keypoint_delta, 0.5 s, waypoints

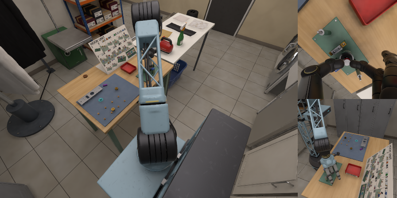R -2 792 965, -1 100 0, -21 0 98, 13, tips 0 -20 158, 30 106 170, 0 16 160, -30 106 171. Base. Camera 863, 0 81 59, 100 0 0

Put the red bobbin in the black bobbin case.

R502506498493501515499500490t500503499i500500500m500496498r500500500 B500500500
